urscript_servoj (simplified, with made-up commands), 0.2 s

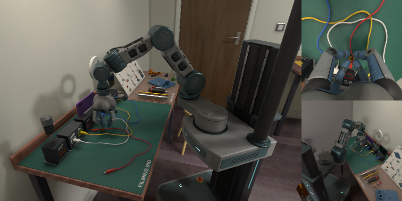R joints 80 -77 30 94 1 55 -35, 516 -193 853, 3 -1 -100, 85 52 2, 18, tips 0 -20 156, 17 0 156, 0 18 156, -18 0 156. Torso joints 522. Base. Camera 551 588 1361, -29 -84 -46, -95 32 0
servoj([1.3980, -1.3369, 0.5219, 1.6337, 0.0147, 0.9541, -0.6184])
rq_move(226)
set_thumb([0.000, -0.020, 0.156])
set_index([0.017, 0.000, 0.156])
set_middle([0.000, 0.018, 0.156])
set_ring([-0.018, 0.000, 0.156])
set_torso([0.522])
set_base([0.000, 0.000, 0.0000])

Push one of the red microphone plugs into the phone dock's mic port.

servoj([1.4069, -1.3369, 0.5273, 1.6520, -0.0061, 0.9546, -0.7235])
rq_move(222)
set_thumb([0.000, -0.021, 0.157])
set_index([0.021, 0.000, 0.158])
set_middle([0.000, 0.021, 0.158])
set_ring([-0.021, 0.000, 0.158])
